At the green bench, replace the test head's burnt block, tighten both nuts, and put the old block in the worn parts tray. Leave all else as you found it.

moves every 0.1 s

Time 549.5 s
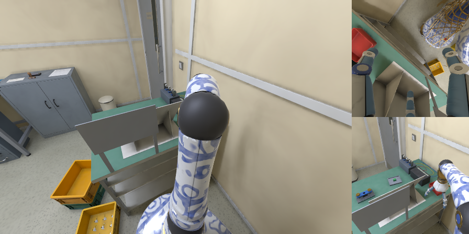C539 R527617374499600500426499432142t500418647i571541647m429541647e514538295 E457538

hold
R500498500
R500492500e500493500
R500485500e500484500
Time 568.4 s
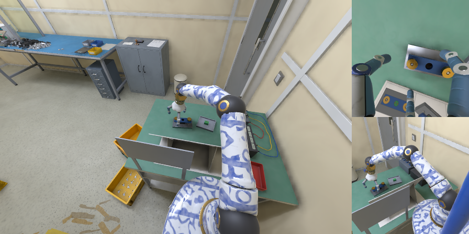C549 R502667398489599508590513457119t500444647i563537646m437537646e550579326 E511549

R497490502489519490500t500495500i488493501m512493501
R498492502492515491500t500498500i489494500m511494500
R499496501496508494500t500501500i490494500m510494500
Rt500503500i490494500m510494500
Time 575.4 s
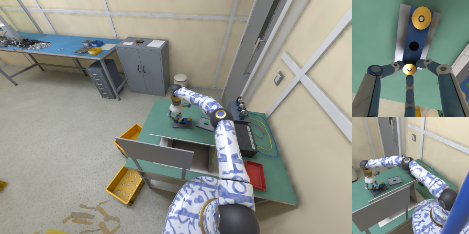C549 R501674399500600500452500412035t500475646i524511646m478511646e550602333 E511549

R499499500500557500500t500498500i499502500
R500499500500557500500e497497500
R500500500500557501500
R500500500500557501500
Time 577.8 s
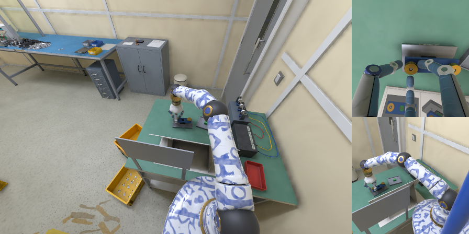C549 R501674398500600499584499446038t500473646i523513646m477513646e539588330 E511549

R500500500500504500500
hold
hold
hold
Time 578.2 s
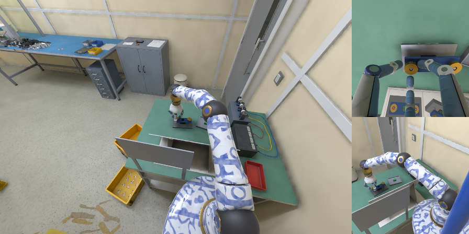C549 R501674398500600499582499443038t500473646i523513646m477513646e539588330 E511549

R500500500500499500500t500502500i498499500m502499500
R500500500500498500500t500504500i496498500m504498500
R501500499500496500500t500504500
R501500499500493500500t500504500i496498500m504498500
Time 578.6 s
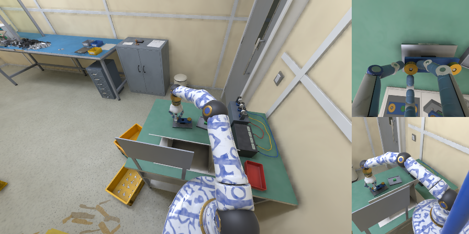C549 R501675398501600499584499446031t500477646i521512647m480511646e539588330 E511549

R500500500500487500500t500504500i500501500m504498500
R500500500500480500500t500504500i501501500m504498500
R500500500500471500500t500504500m504498500
R500499500500462500500t500501499i497498499m502499499e507505502
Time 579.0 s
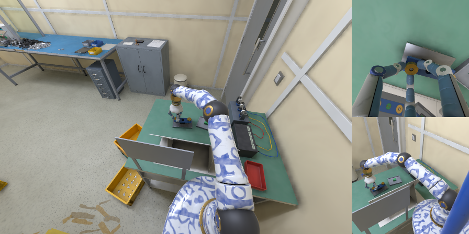C549 R501675398501600500598499479027t500480647i521513647m483509647e540589330 E511549

R500499500500453500500t500506497i490494496m508496496
R500500500500446500500t500510495i484490492m514493492
R500501499500443500500t500511495i484490492m516492491
R500500500500443500500m517493491e508508502
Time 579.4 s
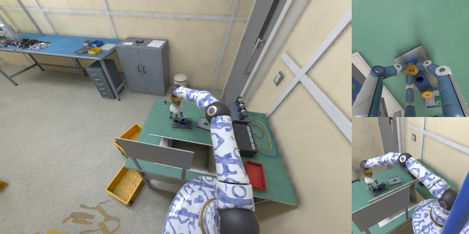C549 R502675397501600500583499556023t500483645i519512646m483508646e543591331 E511549

R499500500500442500500
R499500500500442500500
R499500500499443500500m517494492
R498500500499443500500m517495492e505508501
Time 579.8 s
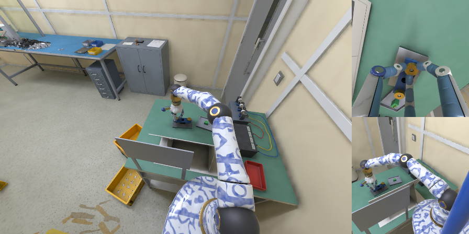C549 R503674398501600501512499599023t500482645i518512646m483507646e545593332 E511549

R498499500500442500500
R498500499500442501500
R498500499500443501500e505506502
R497500499500443500500i488489493m519495491
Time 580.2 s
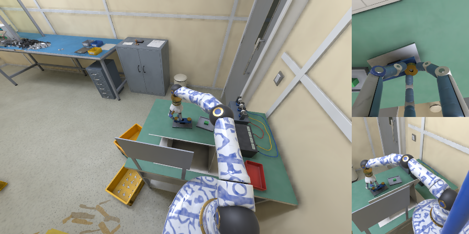C549 R503675398500600501433499575023t500482645i517512646m482507646e548596332 E511549

R497500498500443500500
R497500498499442500500e502509502
R497500498499442500500
R497500497500442500500
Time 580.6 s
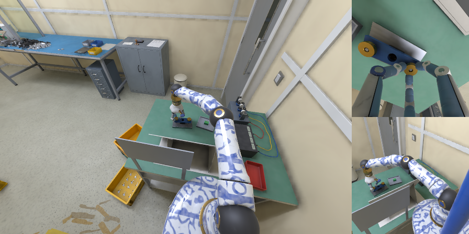C549 R503674399499600500400499498023t500481645i517511646m482507646e549599333 E511549

R497500497500442500500i488491494m519497491
R497501497500442500500e502507502
R498501497500443500500
R498500497499443500500
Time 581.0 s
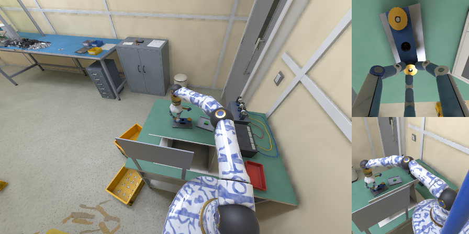C549 R502675399499600500436500423023t500481646i518510646m483507645e550601333 E511549

R499500497499442500500e501506501
R499501496500442500500
R499501496500443500500t499512495i486494493m517497492
R499500497500447500500e503506501
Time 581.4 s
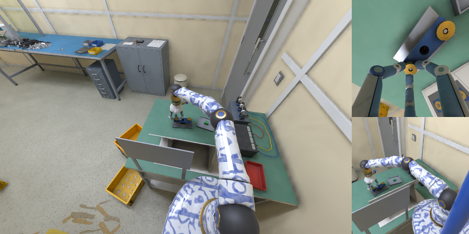C549 R501674399500600500515500401023t500480646i520509646m484507645e551603333 E511549

R500500497500466500500
hold
hold
R500501498499500500500
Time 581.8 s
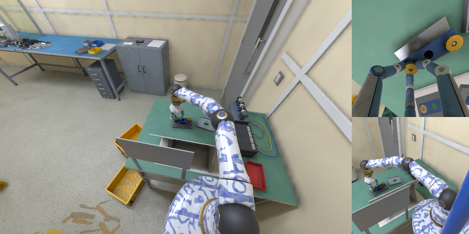C549 R501674398500600500535500406023t500481646i520509646m485507645e552604333 E511549

hold
Rt499512495i484495493m515495493
Rt499509496i487496495m512496495
R501500498500504500500t500503499i496499499m504499499
R501500498500508500500t500499500i501500500m500501500
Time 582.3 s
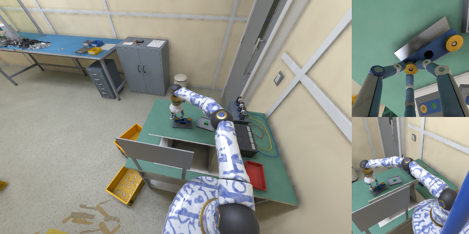C549 R501674398500600500534500406024t500480646i520509646m484508646e551604334 E511549

R501501498499518500500t500499500i501501500m499501500
R500501499499530500500t500499500i501502500m498501500
R500500499500543500500t500499500i501502500m498501500
R501500499500552500500t500498499i502501500m497502500e499498501
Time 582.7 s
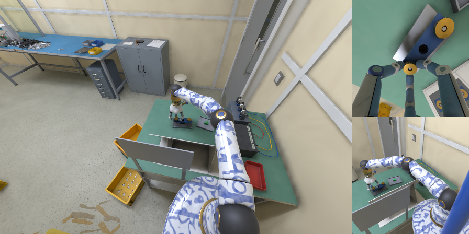C549 R501675398499600500493500400029t500476647i522511646m482509646e551602333 E511549

R501500499499556500500
R500500500500557500500
R500499500500557500500
R500499499500557500500e498496500
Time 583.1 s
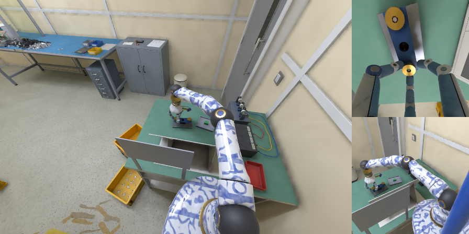C549 R502675399499600500421499439033t500475646i523511646m480510646e550600333 E511549

R500499500500556500500
R500500500500557500500
R501499500500557500500e498496499
R501499500500557500500m500499499
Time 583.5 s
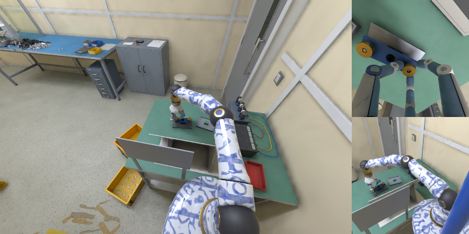C549 R502674398500600501402500519033t500475646i523511646m480511646e549598333 E511549

R501500500500557500500
R500500500500557500500m501498499
R500499500500556501500e498495499
R500499499500556501500m502498499
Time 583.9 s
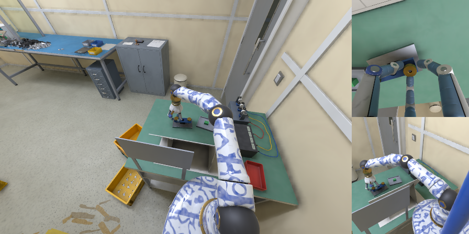C549 R503674398500600501450499586034t500475646i523511646m479511646e547596332 E511549

R500500499500557500500m502497499
R500500500500557500500e496496499
R500499500500557500500
R500500499500556500500m503498499
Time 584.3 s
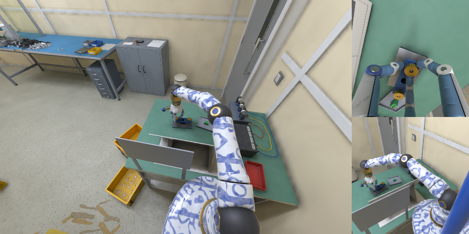C549 R502675397501600500532499595033t500475646i523511646m480510645e545593332 E511549

R500500499500556500500e496495499
R500499500500557500500m502499500
R501499500500557500500m501500500
R500499500501557500500m498502501
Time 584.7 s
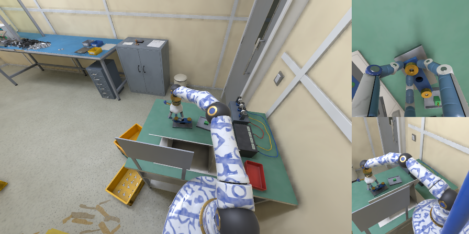C549 R502675397501600500592499539032t500475646i523511646m481509645e543591331 E511549

R500500500501557500500m497502501e496494498
R500500500500554500500t500499501i500501500m497503501
R500500500500544500500i500502500m497503501
R499499500500533500500t500499501
